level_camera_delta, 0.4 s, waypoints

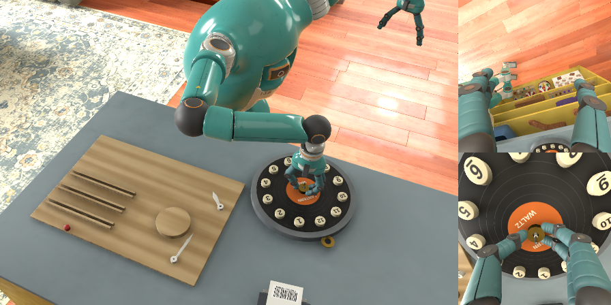R 211 942 691, 0 100 0, 94 0 -34, 20, tips 0 -19 145, 12 18 146, -12 18 146. L 599 801 1255, 0 100 0, 68 0 -74, 126, tips 0 75 145, 12 -74 147, -12 -74 146. Base. Camera 986, 0 75 66, 100 0 0

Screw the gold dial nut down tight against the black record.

R501500502500603500485t500510496i500491498m500493497 L500500500i500501500m500500500 B500500500
